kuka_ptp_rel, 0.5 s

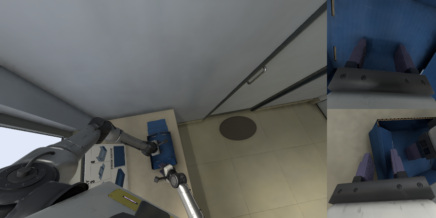R joints -17 15 -45 84 39 -34 67, 141 4 56, 7 63 -77, 72 50 48, 37. L joints 27 24 -106 77 3 -34 -126, 259 79 21, 23 -29 -93, -78 -63 0, 60. Torso joints 634. Base. Head 23 69. Camera 212 22 997, 33 14 -93, 39 -92 0

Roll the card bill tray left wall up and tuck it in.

R: PTP_REL {A1 3.94, A2 -5.64, A3 2.35, A4 -4.00, A5 -7.29, A6 -18.25, A7 11.63}
R: GRIP(27.3)
L: PTP_REL {A1 -0.02, A2 0.04, A3 0.00, A4 0.08, A5 -0.02, A6 -0.05, A7 0.01}
L: GRIP(60.1)
